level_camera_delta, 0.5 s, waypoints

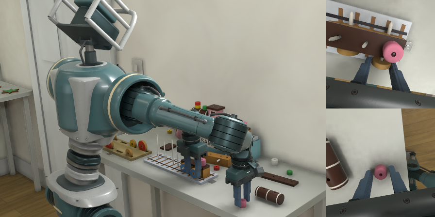R 217 738 1366, 0 100 0, -74 0 -67, 36. L 70 723 1570, 2 100 0, 67 -1 -74, 38. Base. Camera 762, -2 29 96, 100 6 0

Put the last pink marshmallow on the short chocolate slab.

R500505500500500500500 L509500508501500499498 B500500500
